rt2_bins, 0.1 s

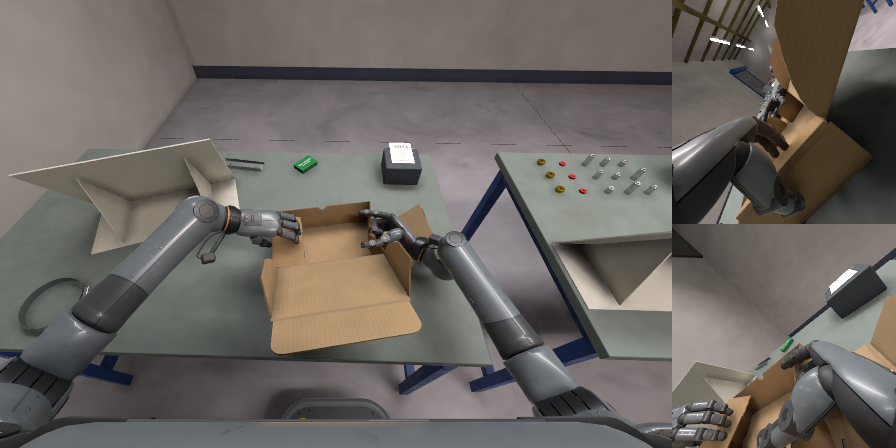R 560 -79 77, 1 100 -10, 100 -2 -5, 59, tips 18 -5 123, 28 98 126, 6 44 75, -13 40 66. L 526 145 73, 25 -25 -94, -8 96 -27, 62, tips 17 -8 124, 27 -86 125, 6 -86 124, -16 -86 121. Base. Head 0 52. Camera 121 1 659, 62 0 -79, 0 -100 0

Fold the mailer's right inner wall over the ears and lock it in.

0 128 128 128 128 128 128 97 128 128 128 128 128 128 128 128 128 128 128 128 129 129 126 134 117 131 110 128 128 128 128 126 128 128 128 128 128 128 128 128 128 128 128 128
